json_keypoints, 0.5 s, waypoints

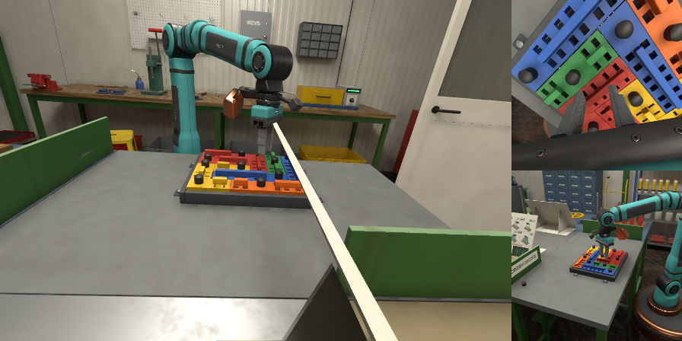R 547 136 92, 2 1 -100, 63 -77 1, 33. Camera 1130 -166 303, -83 40 -39, 40 91 7
{"arm": {"points": [544.6, 135.7, 211.5, 529.9, 156.8, 91.4, 563.4, 115.9, 91.7]}}

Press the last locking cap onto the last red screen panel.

{"arm": {"points": [737.9, 216.6, 210.0, 733.8, 242.3, 89.9, 769.8, 203.6, 92.1]}}
